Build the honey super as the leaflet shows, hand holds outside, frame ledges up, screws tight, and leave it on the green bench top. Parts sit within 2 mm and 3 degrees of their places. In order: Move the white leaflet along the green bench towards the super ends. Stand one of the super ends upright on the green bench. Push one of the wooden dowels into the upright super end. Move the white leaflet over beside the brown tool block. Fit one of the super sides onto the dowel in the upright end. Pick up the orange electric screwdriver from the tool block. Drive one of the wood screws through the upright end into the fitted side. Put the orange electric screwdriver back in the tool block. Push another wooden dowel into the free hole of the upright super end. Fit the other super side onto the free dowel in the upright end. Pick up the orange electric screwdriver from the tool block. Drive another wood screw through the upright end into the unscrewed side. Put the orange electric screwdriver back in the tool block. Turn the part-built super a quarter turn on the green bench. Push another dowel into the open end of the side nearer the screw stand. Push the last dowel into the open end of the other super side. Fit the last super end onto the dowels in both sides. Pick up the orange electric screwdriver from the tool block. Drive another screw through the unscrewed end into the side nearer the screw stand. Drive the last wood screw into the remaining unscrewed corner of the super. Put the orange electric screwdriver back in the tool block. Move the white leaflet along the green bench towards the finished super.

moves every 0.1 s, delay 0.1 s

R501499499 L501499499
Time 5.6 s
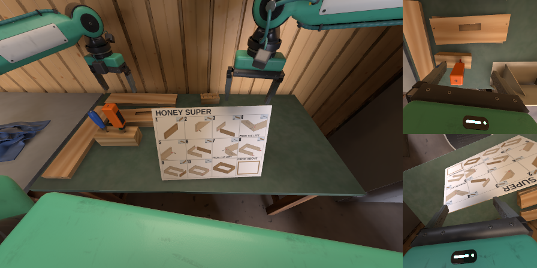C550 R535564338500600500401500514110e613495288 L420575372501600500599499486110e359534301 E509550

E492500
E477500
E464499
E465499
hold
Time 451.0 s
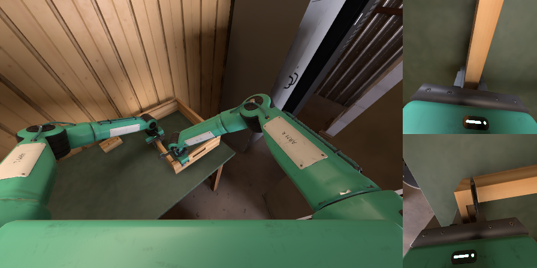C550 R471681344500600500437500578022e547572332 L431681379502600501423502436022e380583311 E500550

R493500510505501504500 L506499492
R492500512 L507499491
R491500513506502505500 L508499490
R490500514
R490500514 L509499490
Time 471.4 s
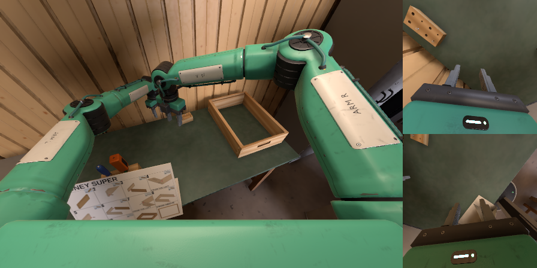C550 R470610359500600499586499449048e557531331 L432649418500600500451500413048e411573328 E500550

B455528569
B460525562
B464523556
B469520547
B475516537
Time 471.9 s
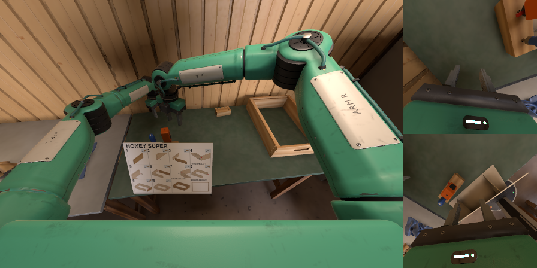C550 R470610360500600500586499449048e555532332 L432649419500600500451500413048e409573327 E500550

B482513529
B488509520
B494504511
hold
hold
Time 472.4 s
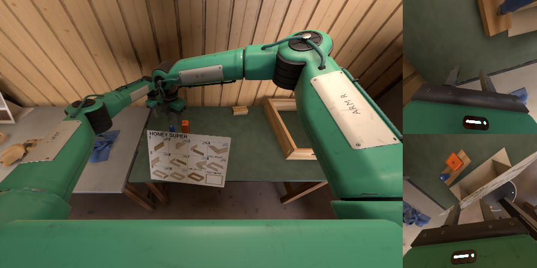C550 R470610360500600500586499449048e557532333 L432649419500600500451500413048e412573330 E500550

hold
hold
hold
hold
hold
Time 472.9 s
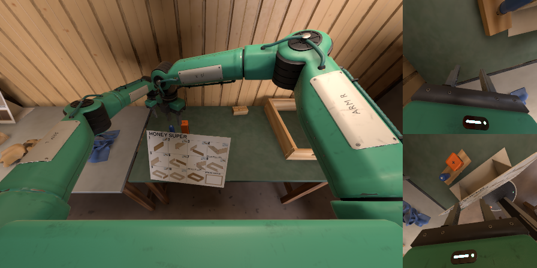C550 R470610360500600500586500449048e556532332 L432649419500600500451500413048e411573329 E500550

hold
R506493508500507502507
R509488516500514504513
R512488522500517505500
R512493523499517504505
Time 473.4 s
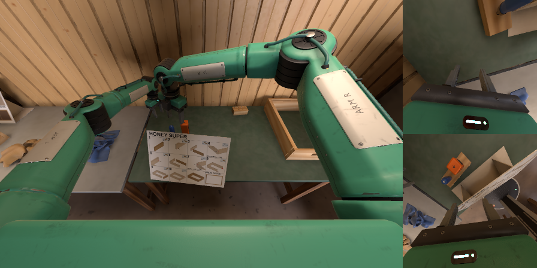C550 R471608363498600500581502441061e559531332 L432649419500600500451500413048e411573329 E500550

R512500522499517504500
R511506521499517505504
R510512520499517505500
R510516518498517504500
R509520515498517504500
